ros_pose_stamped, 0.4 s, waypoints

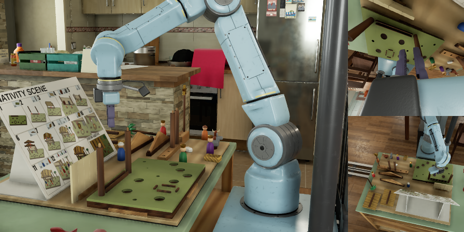R 487 100 193, 0 0 -100, 55 -84 0, 15. Base. Camera 4 1089 446, 29 -93 -21, -96 -30 0
pose: {position: {x: 0.4866, y: 0.0998, z: 0.1930}, orientation: {x: -0.959, y: -0.284, z: 0.001, w: 0.001}}
gripper: {position: 0.0147}
base: {forward: 0.0000, left: 0.0000, turn_left: 0.000}

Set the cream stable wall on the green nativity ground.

pose: {position: {x: 0.5073, y: 0.1339, z: 0.1919}, orientation: {x: -0.859, y: -0.512, z: 0.002, w: 0.000}}
base: {forward: 0.0000, left: 0.0001, turn_left: 0.000}
